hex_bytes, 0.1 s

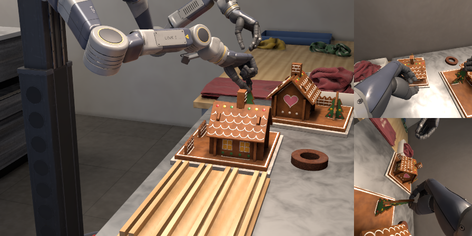R 214 384 1375, 49 86 -15, 62 -22 75, 0, tips 14 41 124, 20 58 124, 6 43 71, -10 40 63, -21 39 56. L 243 307 1640, -7 87 -50, -99 0 15, 12, tips 15 -33 124, 21 -60 125, 4 -61 125, -12 -61 121, -27 -63 109. Base. Camera 559, 0 33 94, 100 0 0

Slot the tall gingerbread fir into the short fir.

8287EB850800800800FFF800800800800800800800800800800800800800800800800800800800800800DEB800800800800800800800800800800800800800800800800800800
